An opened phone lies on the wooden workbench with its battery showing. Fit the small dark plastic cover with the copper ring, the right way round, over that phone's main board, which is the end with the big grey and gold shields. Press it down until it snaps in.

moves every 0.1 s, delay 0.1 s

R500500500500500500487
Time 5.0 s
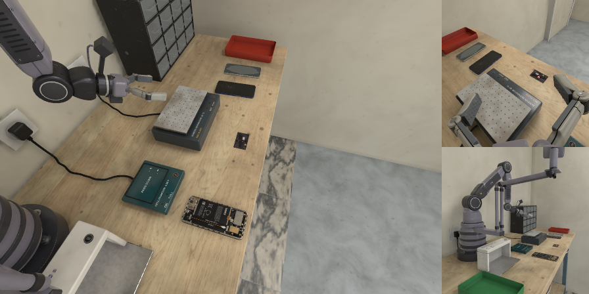C554 R465581357581539543552482417092

R508504500500503503500
R521511501501508506500
R535519502501513510500
R545525503501517514500
R550528503502519516500
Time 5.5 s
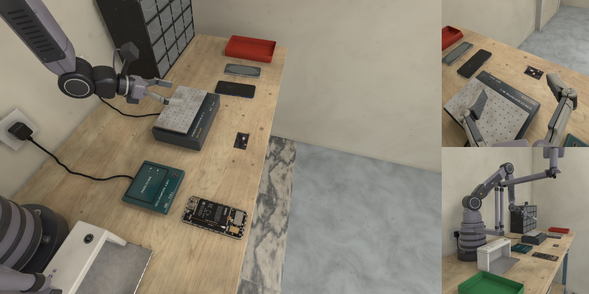C554 R476587358582549531541489410079

R549530502502519516500
R547531502502519515500
R543530502501518514500
R537528502501515513500
R530526502502513511500
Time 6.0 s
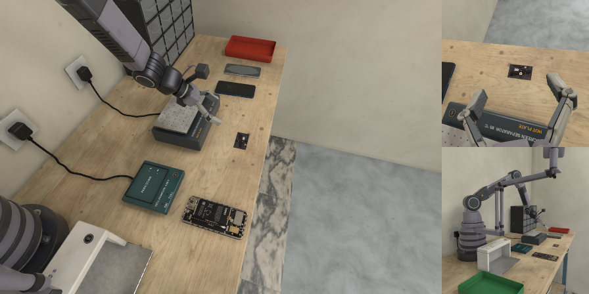C554 R502603360571570506509499400079

R525524502502512510500
R522523502501511509500
R521525501500511509500
R520529501501512509500
R516530501501511509500
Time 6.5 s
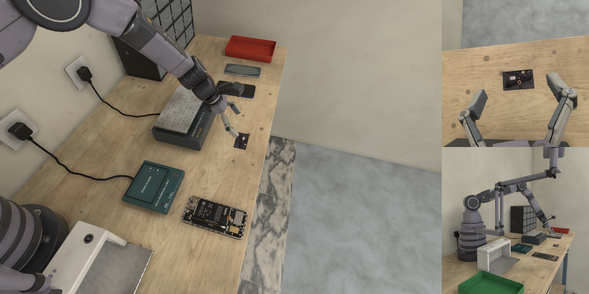C554 R515617361557582493487501401079

R511529500501510509500
R507525500501507506500
R503519500500503503500
R501511500500501501500
hold
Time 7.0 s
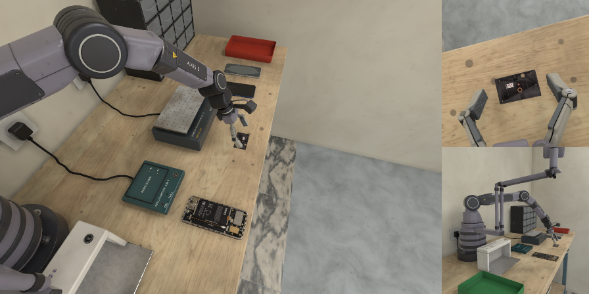C554 R520630361547588487475500403079

R500501500
hold
hold
R502504500
R505509500500499500500
R506512500
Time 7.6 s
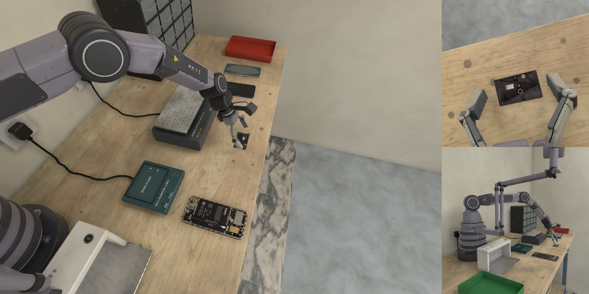C554 R521632361547588488475500403079

R504511500
R501508499
R500505500
R500503500
hold
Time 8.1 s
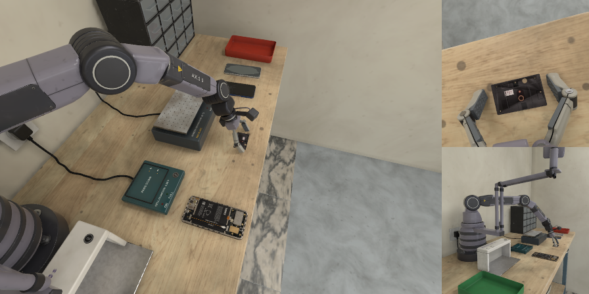C554 R522636361547588488475500403079

hold
R500501500500500500483
hold
hold
hold
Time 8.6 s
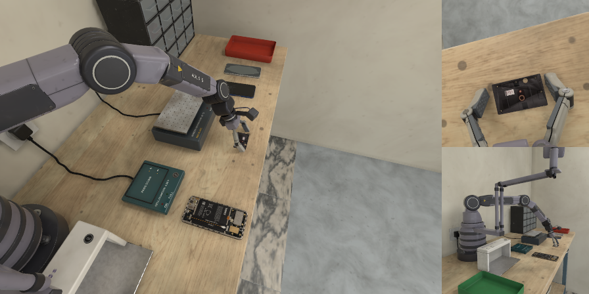C554 R522636361547587488475500403072

hold
hold
hold
R500505499499500500496
hold
hold
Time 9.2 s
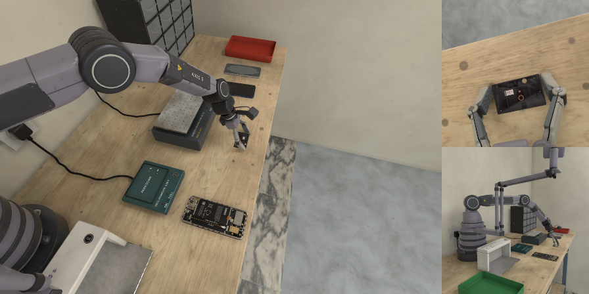C554 R522636361547587488475500403065

hold
hold
R498496492
R498488483
R497482470500501500500
R495484457
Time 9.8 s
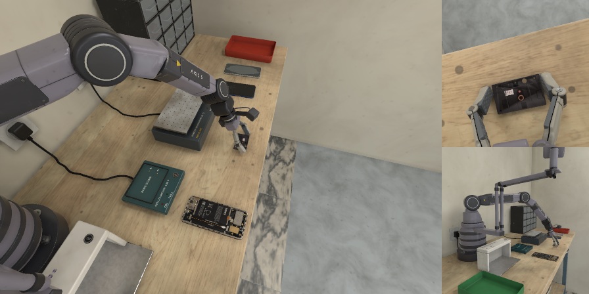C554 R522632356547587488475500403065

R494487449500501500500
R493491447500502501500
R493494448
R494497448500501500500
R494500447
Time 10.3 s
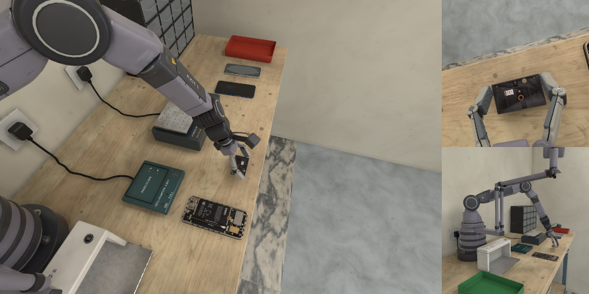C554 R518627329546588487473500404065

R494502449500502500500
R494504450
R494506453
R495508461500501500500
R496508470
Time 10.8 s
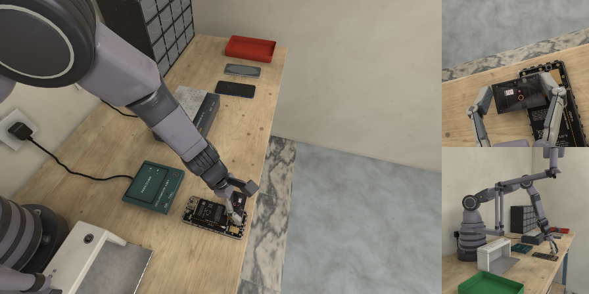C554 R515629302546588486471500404065

R497508478
R498507486
R499504494
R500501498
hold
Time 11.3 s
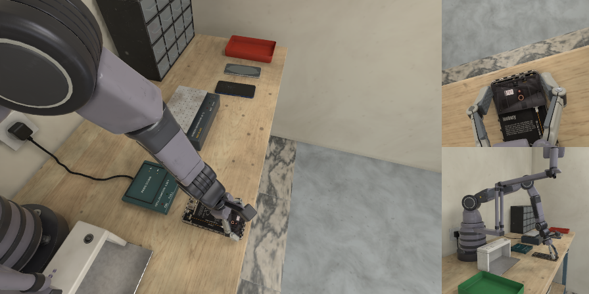C554 R514632293546588486470500405065

hold
R502500501500499499500
R503501501501498499500
R502502501
R501503500
hold
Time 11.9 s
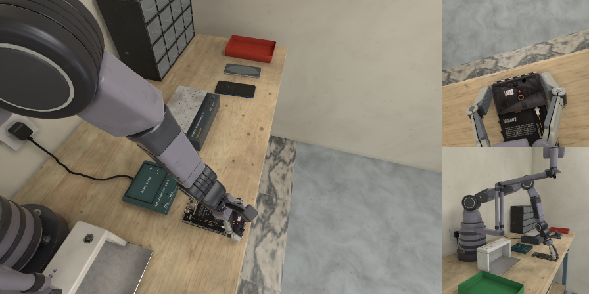C554 R515633293547587487472501404065

R500501500
hold
hold
R500501500
R500502500
R500503500
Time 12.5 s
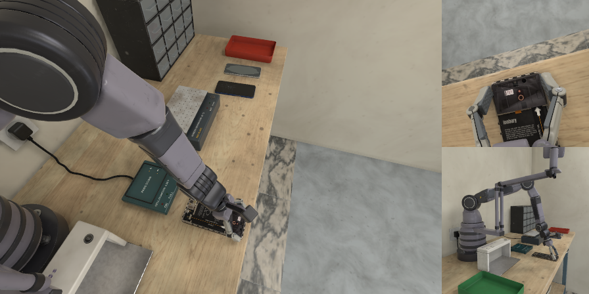C554 R515634294547587487472501404065

R500503500
R500504500
R500505500
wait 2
R500501500
R500498500
R500497500
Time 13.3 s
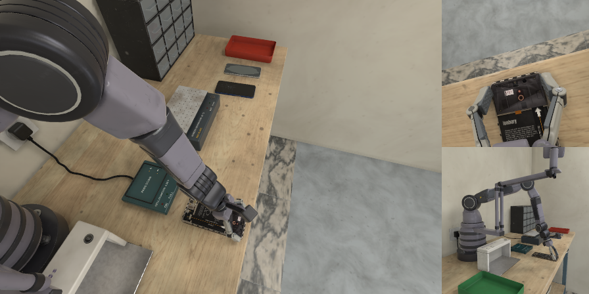C554 R515634294547587487472501404065

hold
hold
hold
R500501500
R500502500
hold
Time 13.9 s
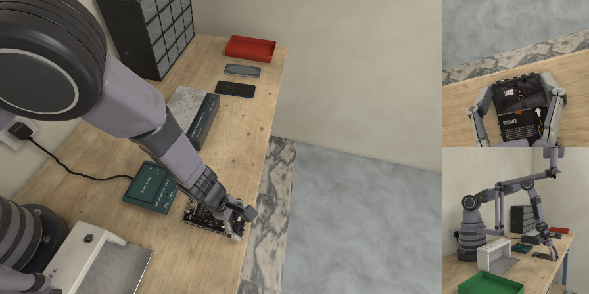C554 R515634294547587487472501404065

hold
R500500500500500500519
hold
hold
hold
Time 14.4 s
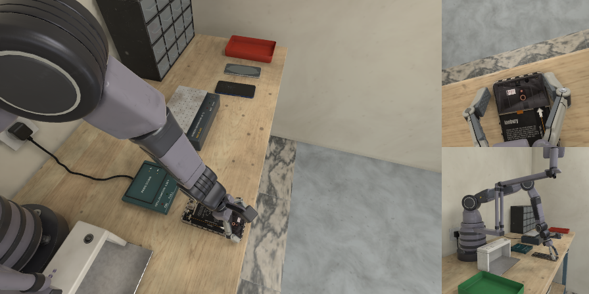C554 R515634294547587487472501404074

hold
hold
R500499500
R500495500
R500489500
R499477501
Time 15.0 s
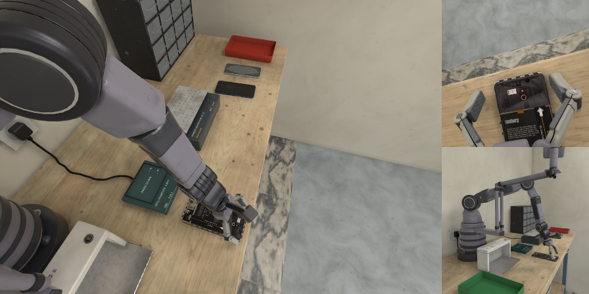C554 R515633294547587487472501404084

R497465501
R495461502
R493462502
R493470502
R495479501
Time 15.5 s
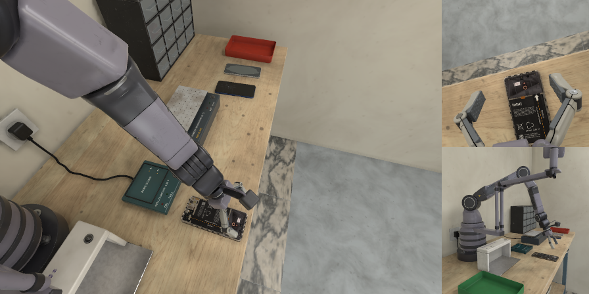C554 R513616294547587487472501404084

R497489500
R499496500
hold
hold
hold
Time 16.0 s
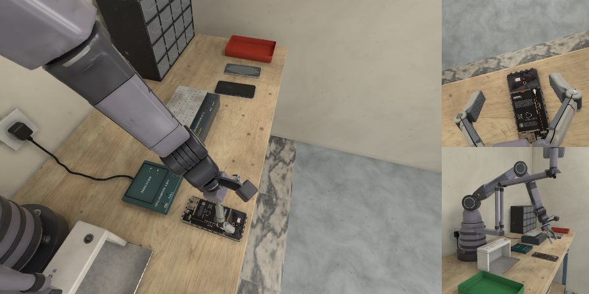C554 R511610295547587487472501404084

hold
hold
hold
hold
hold
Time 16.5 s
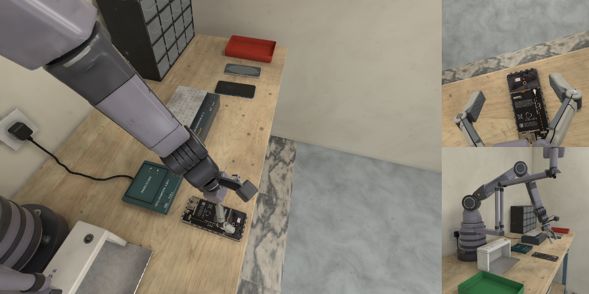C554 R511610295547587487472501404084

hold
hold
hold
hold
hold
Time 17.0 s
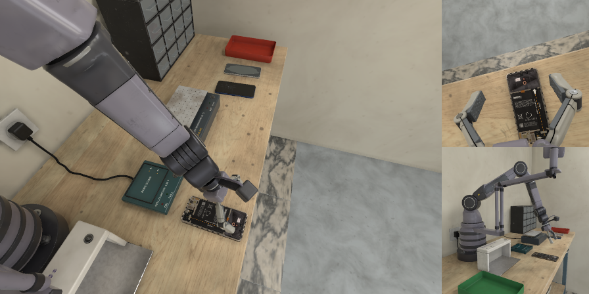C554 R511610295547587487472501404084

done
